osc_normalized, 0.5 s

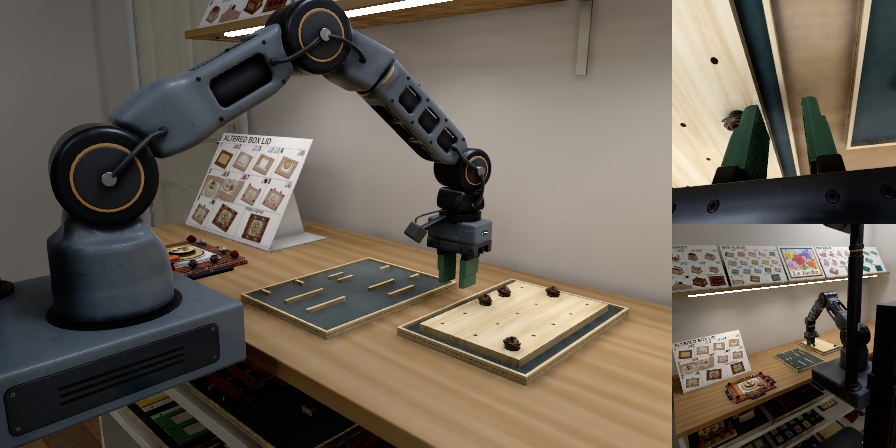R 590 -140 861, 0 1 -100, -2 100 1, 30. Base. Camera -180 -663 1165, 66 71 -22, 73 -68 -1

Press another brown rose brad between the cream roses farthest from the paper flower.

[0.084, -0.263, -0.002, -0.003, -0.006, -0.036, 0.36, 0.000, 0.000, 0.000]
